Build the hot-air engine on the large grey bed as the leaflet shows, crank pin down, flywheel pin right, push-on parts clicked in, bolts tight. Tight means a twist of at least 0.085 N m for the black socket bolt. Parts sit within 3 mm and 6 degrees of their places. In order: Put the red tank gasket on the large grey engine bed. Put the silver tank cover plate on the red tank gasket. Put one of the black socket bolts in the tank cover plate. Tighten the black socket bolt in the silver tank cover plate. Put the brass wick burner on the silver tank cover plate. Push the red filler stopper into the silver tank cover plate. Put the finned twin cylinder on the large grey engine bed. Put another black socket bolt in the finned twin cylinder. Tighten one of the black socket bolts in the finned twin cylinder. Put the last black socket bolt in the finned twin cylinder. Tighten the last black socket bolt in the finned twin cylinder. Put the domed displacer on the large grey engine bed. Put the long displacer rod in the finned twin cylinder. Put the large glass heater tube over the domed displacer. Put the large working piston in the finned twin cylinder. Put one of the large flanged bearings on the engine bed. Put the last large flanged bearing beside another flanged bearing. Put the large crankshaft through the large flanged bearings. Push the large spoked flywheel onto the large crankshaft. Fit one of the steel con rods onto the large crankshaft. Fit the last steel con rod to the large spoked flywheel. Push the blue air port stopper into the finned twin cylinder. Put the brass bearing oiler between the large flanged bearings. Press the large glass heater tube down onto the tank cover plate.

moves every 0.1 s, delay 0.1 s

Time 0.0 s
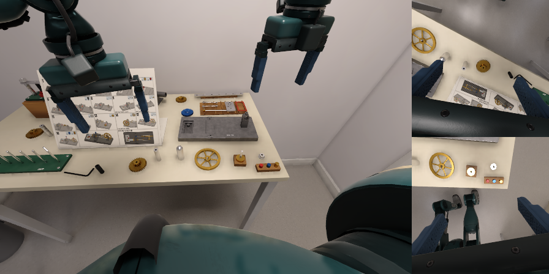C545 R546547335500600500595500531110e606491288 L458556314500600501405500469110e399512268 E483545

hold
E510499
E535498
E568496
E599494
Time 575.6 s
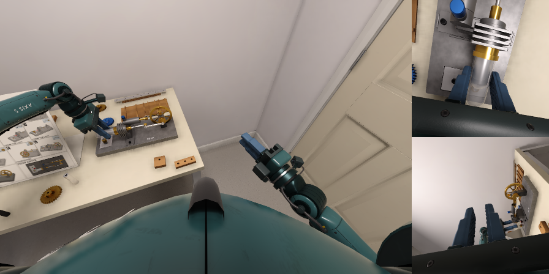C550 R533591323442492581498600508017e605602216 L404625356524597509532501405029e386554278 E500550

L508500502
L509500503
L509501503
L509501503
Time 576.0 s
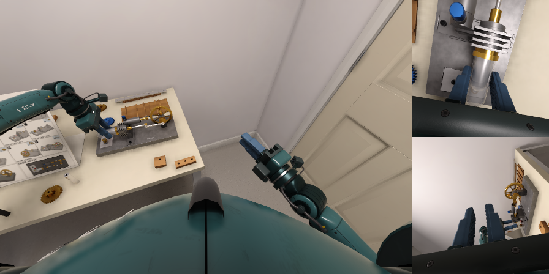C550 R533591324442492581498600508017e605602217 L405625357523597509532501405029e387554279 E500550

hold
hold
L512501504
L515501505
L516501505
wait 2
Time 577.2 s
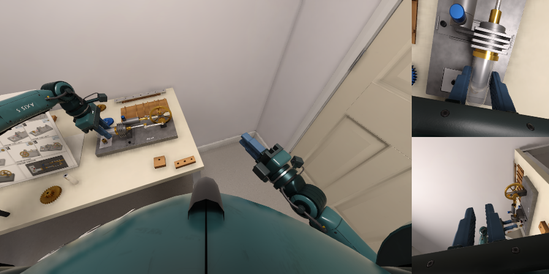C550 R533591323442492581498600508017e605602216 L405625356523597509532501405029e386554279 E500550

hold
hold
L499501500
L500501500
L500501500
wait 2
L500501500500501499516
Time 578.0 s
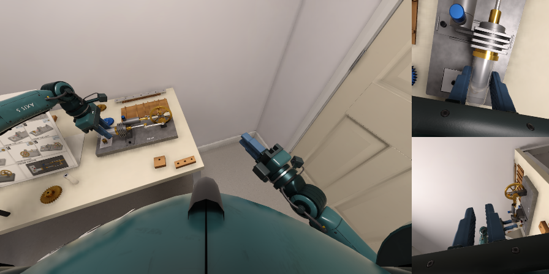C550 R533591323442492581498600508017e605602216 L405625357523597509532501405029e386554279 E500550

hold
L500500500500500499500
hold
hold
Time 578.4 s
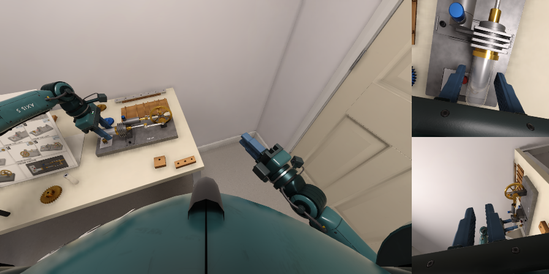C550 R533591323442492581498600508017e605602216 L405626356524597509532501405045e387554279 E500550

hold
L498491499
L496481498
L495475498
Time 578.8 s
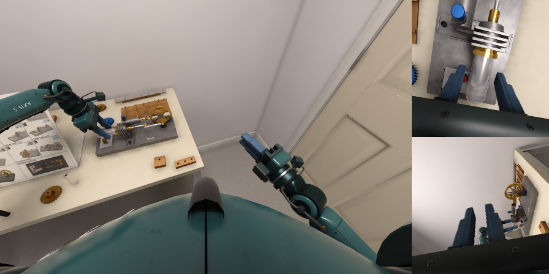C550 R533591323442492581498600508017e605602216 L405623356524597509532501405045e386554278 E500550

L498474500
L512474506
L527475512500500499500
L537474515500500498500
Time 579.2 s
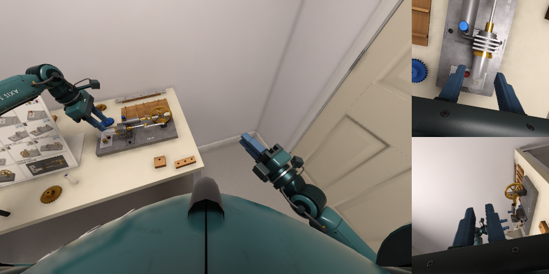C550 R533591323442492581498600508017e605602216 L408611358524597509532501405045e385550278 E500550

L541472517
L542471518500500498500
L542471518
L539473517501501498500
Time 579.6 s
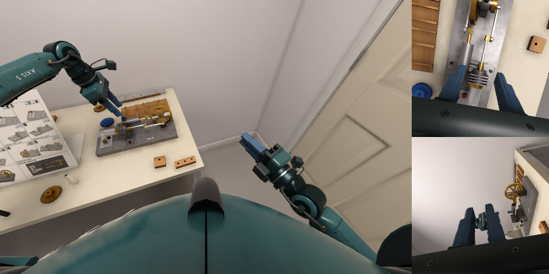C550 R533591323442492581498600508017e605602216 L425599365527596509532500405045e391547286 E500550

L533477514e517490517
L525483510500500499500e514490513
L517488507
L508494504
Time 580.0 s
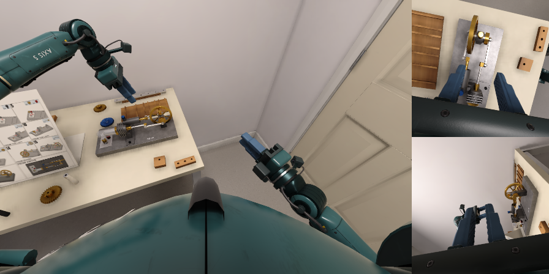C550 R533591323442492581498600508017e605602216 L439589371529595509531500405045e398543294 E500550

hold
hold
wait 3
L500501500
hold
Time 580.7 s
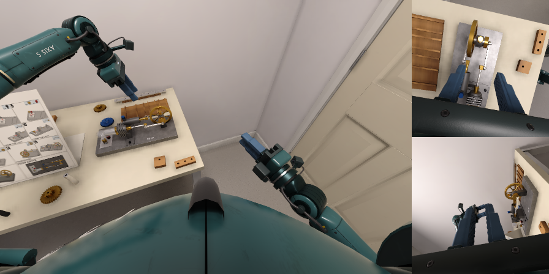C550 R533591323442492581498600508017e605602216 L440588372529595509531500405045e400542295 E500550

hold
hold
L500510501500500500528
L500521502
L500529503
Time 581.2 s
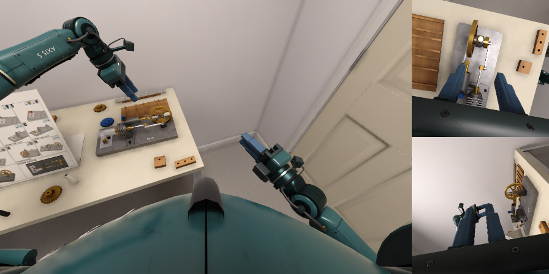C550 R533591324442492581498600508017e605602216 L440590372529595510531500405051e400543295 E500550

L501534503
L501536503
L501535504501500500500
L501529503
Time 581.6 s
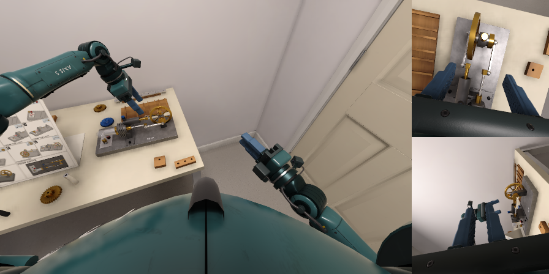C550 R533591323442492581498600508017e605602216 L440605373529595509531500405073e402549296 E500550

L503523502
L504518502
L504515502
L502508501
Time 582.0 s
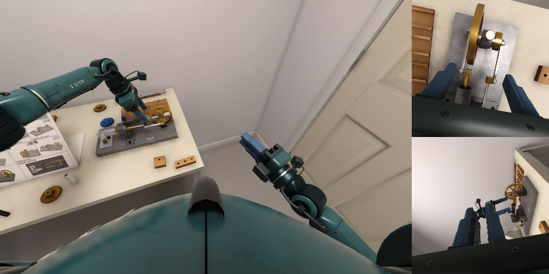C550 R533591323442492581498600508017e605602216 L441616374529595510531500405073e405554297 E500550

hold
L500500500
hold
L501501500
L502506500
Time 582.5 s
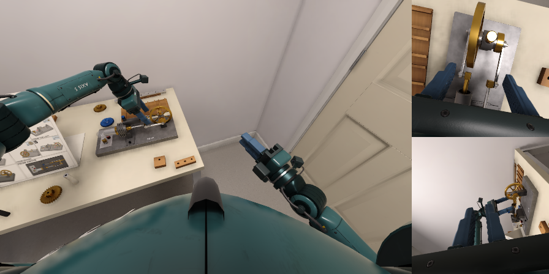C550 R533591323442492581498600508017e605602216 L442618375529595510531501405073e406555297 E500550

L504512501
L504515502
L504514502
L503510502500501500500
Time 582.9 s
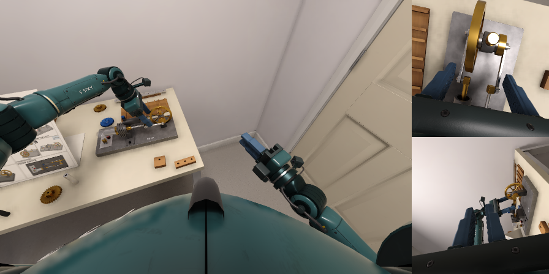C550 R533591323442492581498600508017e605602216 L443622375529595510531501405073e407557298 E500550

L502506502
L501503502500501500500
L499501502500501500500
L499500503500501500500
